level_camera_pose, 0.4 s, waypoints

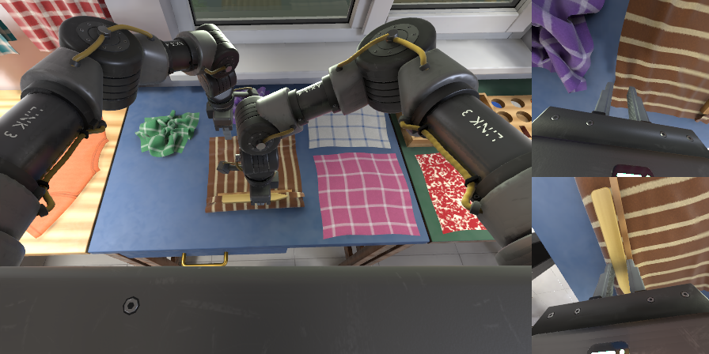R -15 656 290, -1 100 1, -5 -1 100, 23. L -117 647 504, 0 100 0, 4 0 -100, 26. Base. Head 0 62. Camera 1472, 0 88 47, 100 0 0
R496664322499600501495499600023 L471662376500600500504500400026 B500500500 E500500

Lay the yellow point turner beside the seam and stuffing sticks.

R496664322499600501495499600033 E499500
